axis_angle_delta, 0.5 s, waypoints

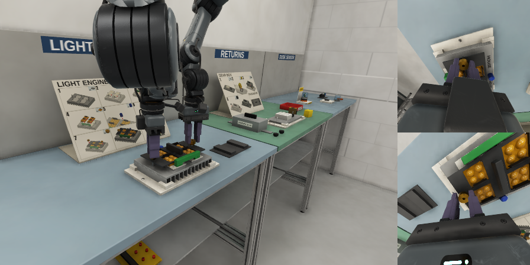R 210 -89 90, 0 0 -100, 34 94 0, 25. L 212 83 89, 0 0 -100, 90 -43 0, 23. Base. Camera -316 488 381, 62 -72 -32, -74 -67 5

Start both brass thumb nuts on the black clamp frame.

right position: 0.1 0.2 -0.1; rotation: 0.00 0.00 -1.00 43.8; gripper: 0.0
left position: 0.0 -0.1 -0.1; rotation: 0.00 -0.01 -1.00 43.4; gripper: 0.0
base: 0.0 0.0 0.0
